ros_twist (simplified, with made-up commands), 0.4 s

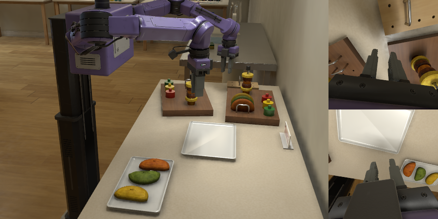R 503 -285 215, 0 0 -100, 46 -89 0, 28. L 559 324 120, -1 -1 -100, 95 -32 -1, 26. Base. Camera 672 -1480 649, -21 90 -39, 97 23 1

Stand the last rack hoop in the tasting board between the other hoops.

right_twist: {linear: {x: 0.000, y: 0.000, z: 0.000}, angular: {x: 0.00, y: 0.00, z: 0.00}}
right_gripper: {position: 0.028}
left_twist: {linear: {x: 0.113, y: 0.097, z: -0.030}, angular: {x: 0.01, y: 0.01, z: 0.68}}
left_gripper: {position: 0.026}
cmd_vel: {linear: {x: 0.000, y: 0.000}, angular: {z: 0.000}}
